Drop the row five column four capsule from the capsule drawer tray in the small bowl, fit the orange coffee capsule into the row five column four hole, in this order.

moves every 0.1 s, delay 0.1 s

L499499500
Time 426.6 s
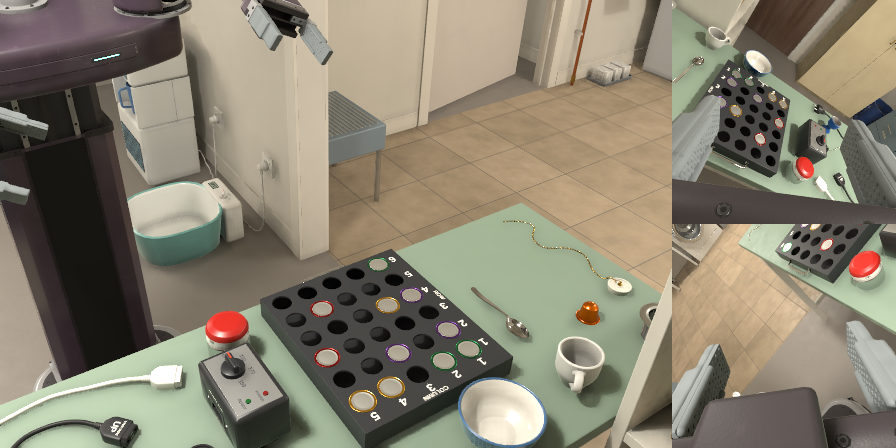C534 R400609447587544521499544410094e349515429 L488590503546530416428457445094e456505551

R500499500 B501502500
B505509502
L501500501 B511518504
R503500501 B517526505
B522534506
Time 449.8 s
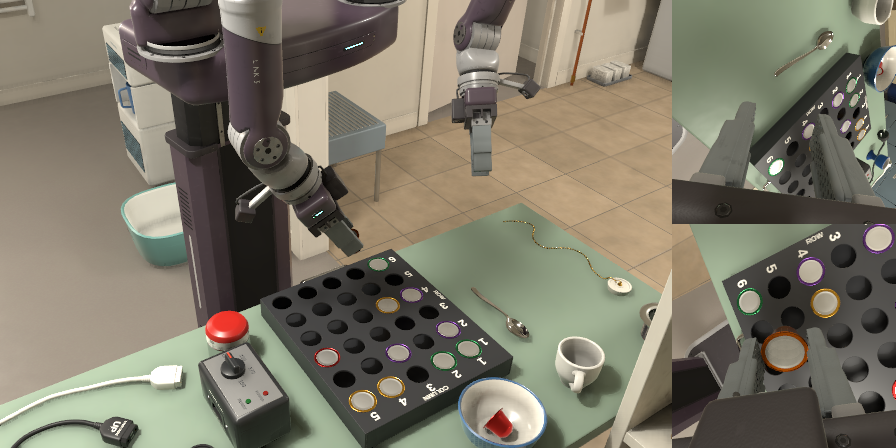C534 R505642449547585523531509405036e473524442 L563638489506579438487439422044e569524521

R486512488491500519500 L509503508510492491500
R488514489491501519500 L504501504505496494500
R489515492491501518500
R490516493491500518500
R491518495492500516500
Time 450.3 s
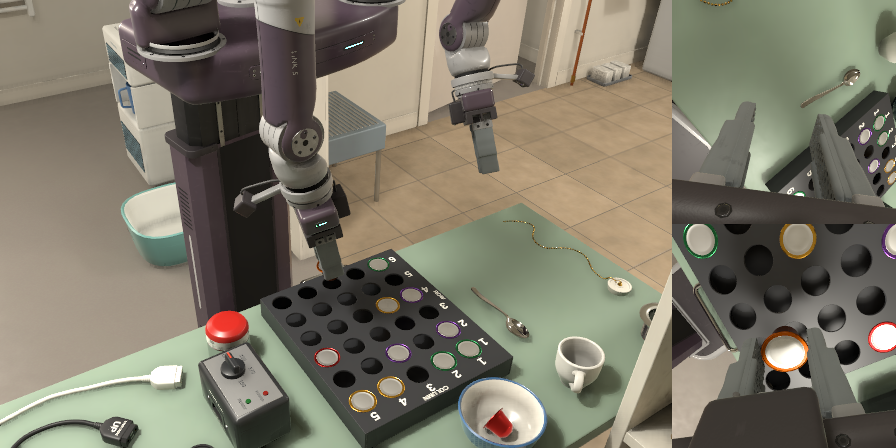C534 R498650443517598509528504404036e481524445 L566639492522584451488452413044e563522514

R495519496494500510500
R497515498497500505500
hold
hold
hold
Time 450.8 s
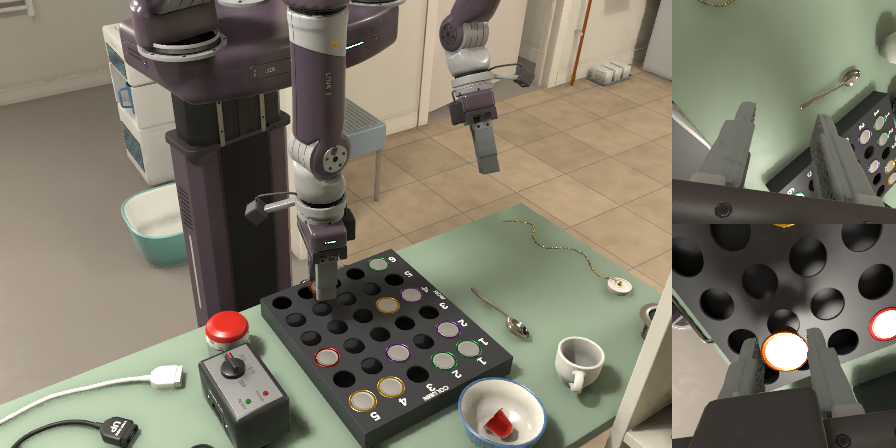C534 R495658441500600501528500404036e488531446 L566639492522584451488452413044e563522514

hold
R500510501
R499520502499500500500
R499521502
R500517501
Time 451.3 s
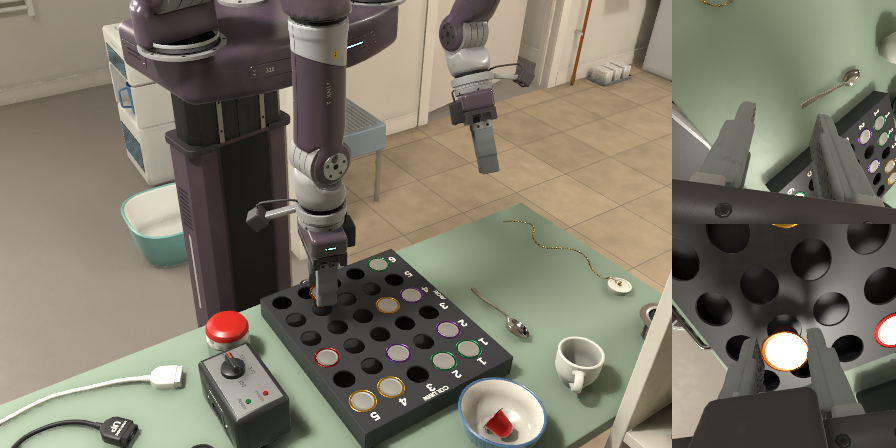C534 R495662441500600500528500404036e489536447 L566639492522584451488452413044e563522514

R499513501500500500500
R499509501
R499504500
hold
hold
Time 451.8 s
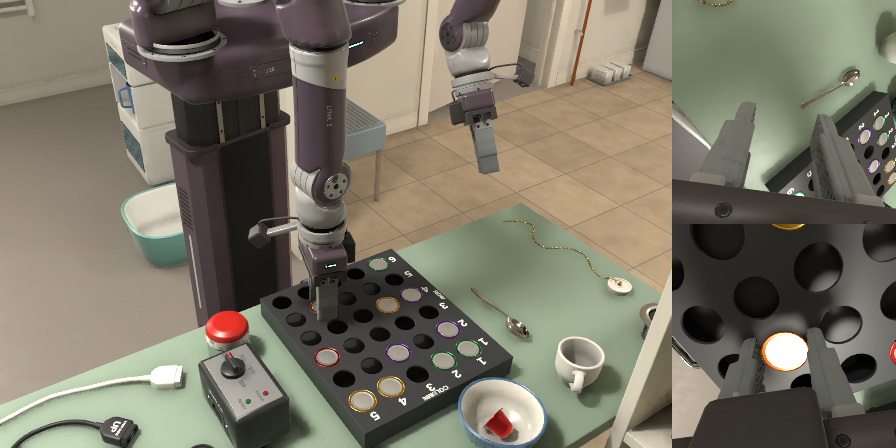C534 R495668441500600500529500404036e489542447 L566639492522584451488452413044e563522514

R499499500500500500500
hold
hold
hold
R499499501500500500514
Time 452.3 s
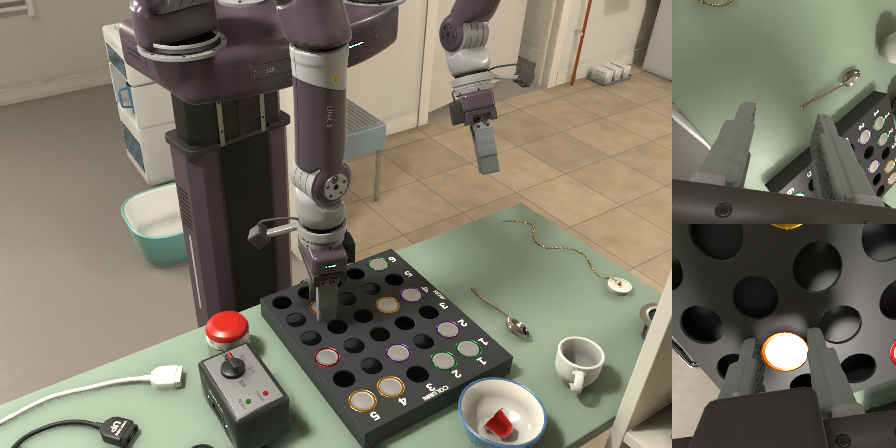C534 R495668441500600500528500404036e489542447 L566639492522584451488452413044e563522514

R499500501500500500508
R499499501
R500493500499500500496
R500485500
R499476501
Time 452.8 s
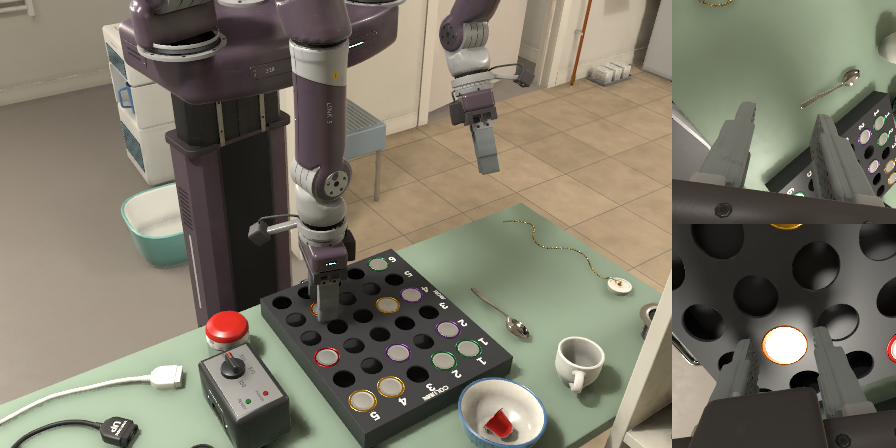C534 R495667441500600500529500404045e489541447 L566639492522584451488452413044e563522514

R499469501
R499466501
R499464501
R499467501
R499473502501500500497
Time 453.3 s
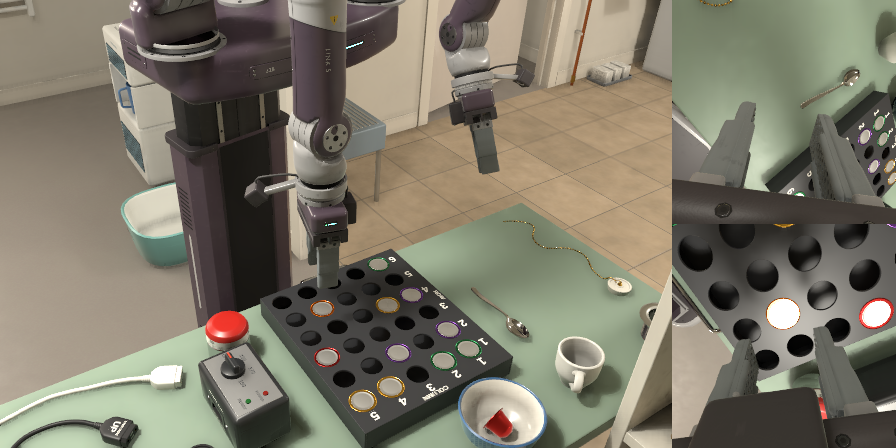C534 R495651441500600499528499404046e488525448 L566639492522584451488452413044e563522514

R498483502501500500497
hold
hold
R499500501
hold
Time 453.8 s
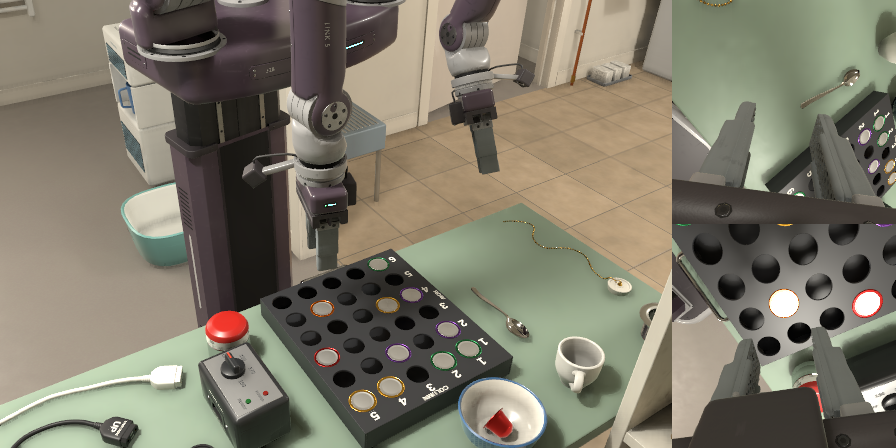C534 R495644441500600500528500404043e488517447 L566639492522584451488452413044e563522514

hold
hold
hold
hold
hold
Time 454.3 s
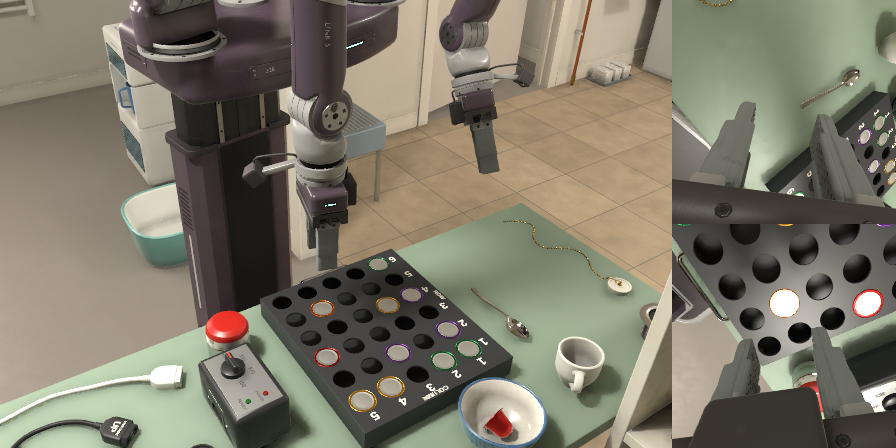C534 R495644441500600500528500404043e488517447 L566639492522584451488452413044e563522514

hold
hold
hold
hold
hold
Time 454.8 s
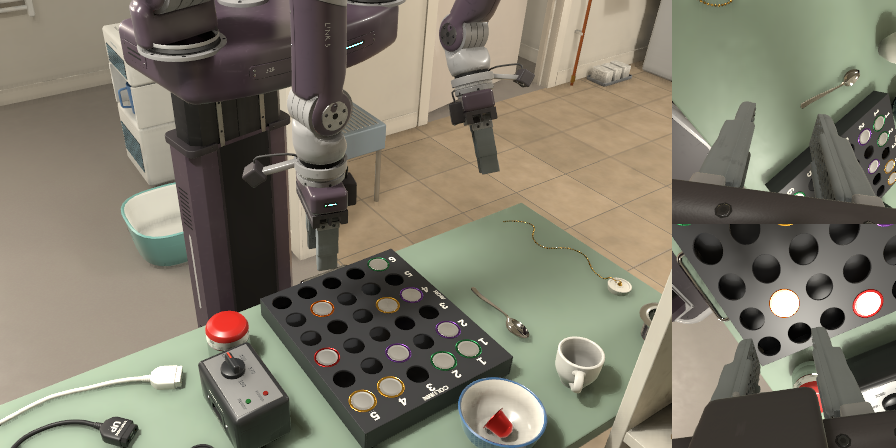C534 R495644441500600500528500404043e488517447 L566639492522584451488452413044e563522514

done
